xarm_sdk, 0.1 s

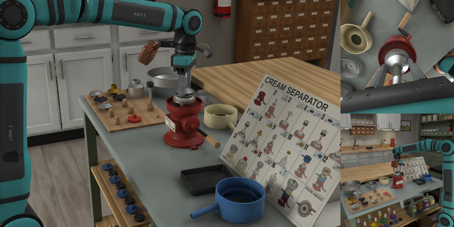R 626 227 188, 0 0 -100, -53 -85 0, 57. Base. Camera 255 -1056 646, 22 90 -38, 97 -24 0
arm.set_servo_cartesian([626.2, 226.7, 188.1, 179.8, 0.1, -32.0])
arm.set_gripper_position(438)
base.move(0.0, 0.0, 0.0)

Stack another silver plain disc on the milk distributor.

arm.set_servo_cartesian([626.1, 226.6, 187.9, 179.7, 0.1, -32.0])
arm.set_gripper_position(363)
base.move(0.2, 0.1, 0.0)
